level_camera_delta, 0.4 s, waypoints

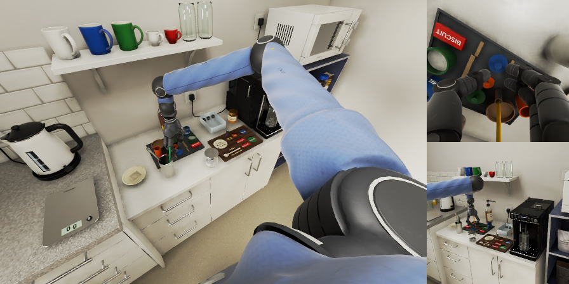R -213 682 677, 0 100 0, -51 0 -86, 27, tips 0 -26 176, 15 24 178, -15 24 178. Base. Head -34 44. Camera 747, 0 69 72, 100 0 0

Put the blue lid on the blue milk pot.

R503524499500500500501t500500500i500500500m500500500 B500500500 E500500
